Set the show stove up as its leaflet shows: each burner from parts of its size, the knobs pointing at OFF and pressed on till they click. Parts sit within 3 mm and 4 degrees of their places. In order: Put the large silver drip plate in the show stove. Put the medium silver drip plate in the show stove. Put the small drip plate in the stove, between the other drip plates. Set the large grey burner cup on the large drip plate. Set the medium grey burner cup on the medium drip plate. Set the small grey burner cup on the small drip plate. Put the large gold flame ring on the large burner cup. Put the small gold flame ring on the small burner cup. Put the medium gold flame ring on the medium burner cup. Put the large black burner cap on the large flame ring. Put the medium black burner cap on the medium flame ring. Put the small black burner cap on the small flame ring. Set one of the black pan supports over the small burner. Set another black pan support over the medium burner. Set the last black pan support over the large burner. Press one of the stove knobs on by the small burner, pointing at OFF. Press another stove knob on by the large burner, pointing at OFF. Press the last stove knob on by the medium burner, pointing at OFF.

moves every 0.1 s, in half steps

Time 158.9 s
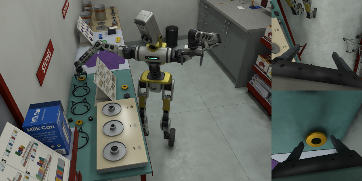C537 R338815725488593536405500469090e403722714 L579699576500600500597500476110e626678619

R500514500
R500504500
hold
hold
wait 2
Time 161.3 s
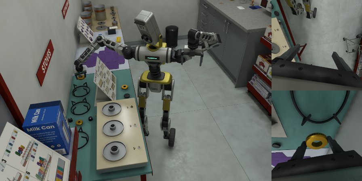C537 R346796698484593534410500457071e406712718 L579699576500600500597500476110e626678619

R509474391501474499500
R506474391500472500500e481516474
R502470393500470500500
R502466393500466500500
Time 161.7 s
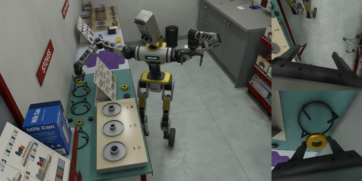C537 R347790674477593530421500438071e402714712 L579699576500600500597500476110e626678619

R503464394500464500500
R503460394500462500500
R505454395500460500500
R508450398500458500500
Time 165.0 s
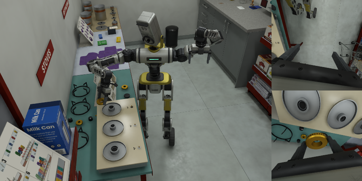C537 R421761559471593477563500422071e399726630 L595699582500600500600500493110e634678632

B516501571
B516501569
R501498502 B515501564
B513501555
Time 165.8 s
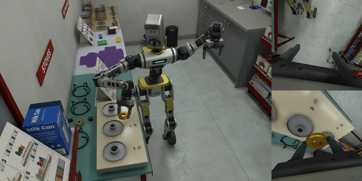C537 R461761523479593469584501445071e418726584 L619699598500600500597500524110e641678658

B510500499
R500500500 B520500498
B531500499
B540500499
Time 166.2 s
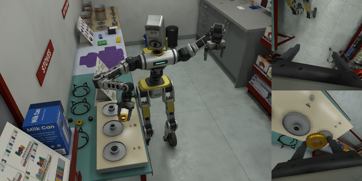C537 R462761516479593469583500445071e419727577 L621699590500600500597500524110e642678650

R499500498500502500500 B548500498
R499500498 L499502498 B555500498
B560500498
B564500498
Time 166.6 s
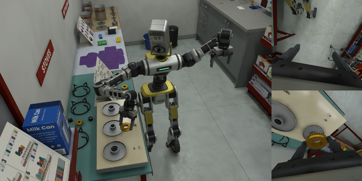C537 R467761494479593469583500444071e424727555 L626699566500600500597500523110e648678626

B566499498
B567499498
B566500497
B564500497
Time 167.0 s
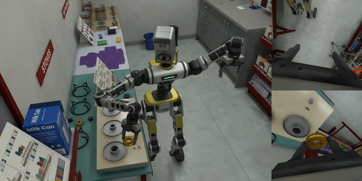C537 R472761465479593469582500443071e430727527 L632699537500600500597500522110e655678597

B560500498
B555500498
B548500498
B540500499
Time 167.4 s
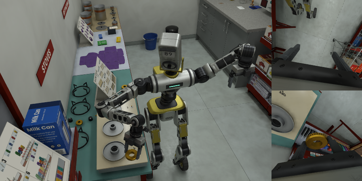C537 R477761442478593470582500442071e435727504 L637699512500600500598500522110e660678572

B530500499
B521500499
B511500499
B503500498
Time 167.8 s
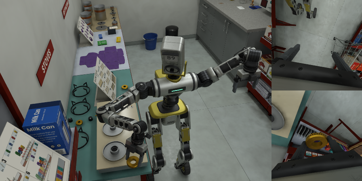C537 R479761432478593470582500442071e437727494 L639699502500600500598500522110e662678562

B499500493
B499500486
B500500477
B501500469
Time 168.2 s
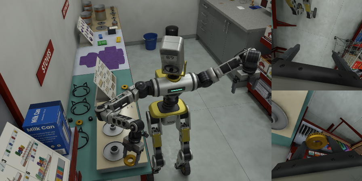C537 R475761435477593470580500440071e434727499 L637699500500600500598500519110e662678557

R498500501 L499500498 B501500462
B501500455
B500500448
B500500442
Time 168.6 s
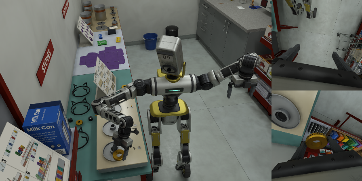C537 R456761446473593474570500429071e426727515 L626699487500600500600500504110e659678541

R499498503 B500500437
B500500433
L499500498 B500500428
B500500424
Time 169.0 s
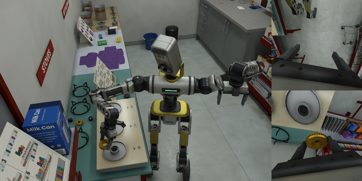C537 R433761467468593480554500416071e418726540 L608699472500600500599500484110e652678519

B500500422
B500500420
B500500418
R499500502 B500500418
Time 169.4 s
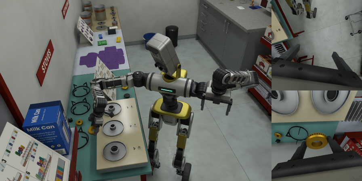C537 R415761493465593487535500406071e415726572 L586699461500600500593500463110e637678494

B500500418
B500500419
B500500421
B500500423
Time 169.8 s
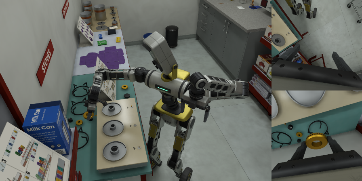C537 R400761528463593496511500401071e421726605 L559699454500600500581500441110e616678474

B500500426
R501498498 B500500431
B500500436
L502500500 B500500441
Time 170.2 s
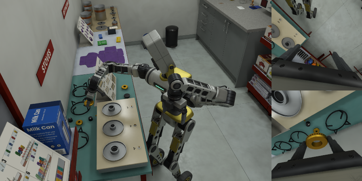C537 R396761561463593504489500401071e432726630 L534699454500600500566500425110e595678461

B500500446
B500500452
B500500459
B500500467
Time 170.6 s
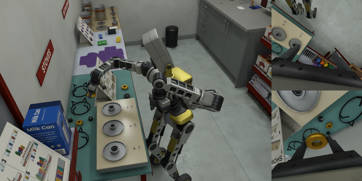C537 R397761587464593511472500404071e442726646 L515699457500600500552500415110e579678455

R500498498 B500500474
B500500482
R500500498 L502500500 B500500490
R500500498
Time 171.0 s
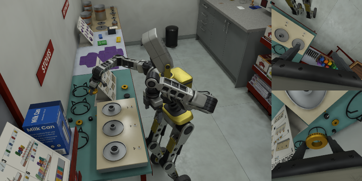C537 R398761595465593513466500406071e447727652 L508699459500600500547500412110e572678453

L502500498
hold
hold
hold
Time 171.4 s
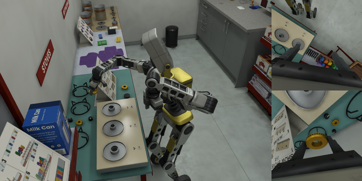C537 R398761595465593513466500406071e447727652 L509699459500600500547500412110e572678453

R505510480
R512520456500498500500
R521526429500488500500
R529526411500478500500
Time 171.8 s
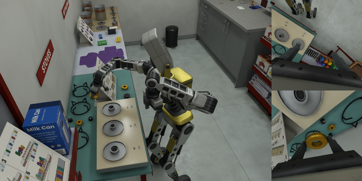C537 R402765584464593511472500404071e444729646 L509699459500600500547500412110e572678453

R535522403500468500500
R536516399500462500500
R538510397500456500500e478506443
R540504394500450500500e480500441
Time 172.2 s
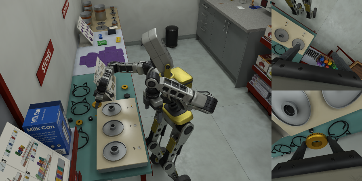C537 R410769561463593500502501400071e438732633 L509699459500600500547500412110e572678453

R540500394498446500500e484504441
R540498396498444500500e486500440
R542498396500442500500
R544496396500440500500
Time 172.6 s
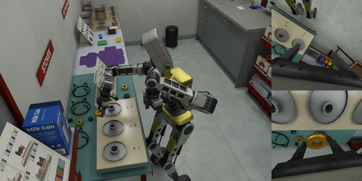C537 R419769538466593484544501410071e435732619 L509699459500600500547500412110e572678453

R544496396498438500500
R544498398498438500500
R544498398500442500500
R544498398500444500500
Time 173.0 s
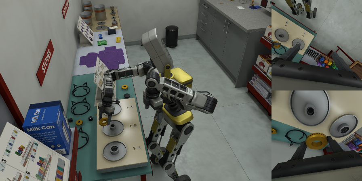C537 R429768515477593471579500439071e435732604 L509699459500600500547500412110e572678453

R544500398498448500500e511496422
R544504400498454500500e515492423
R545510402498460500500
R543520404500466500500
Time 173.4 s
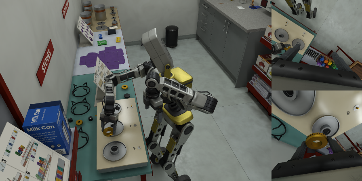C537 R438770494489593465595500469071e438731586 L509699459500600500547500412110e572678453

R537536413500474502500
R531550425498484502500
R520550449498492500500
R511540474
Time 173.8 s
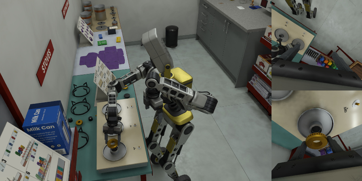C537 R444780479492593463598500480071e445735572 L509699459500600500547500412110e572678453

R504526490
R502512496
hold
hold
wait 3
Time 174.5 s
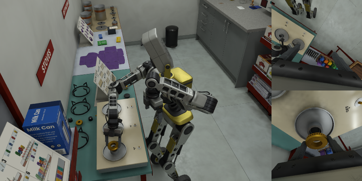C537 R445782478492593463598500480071e447737570 L509699459500600500547500412110e572678453

hold
hold
R500512506
R500522510
R500526510
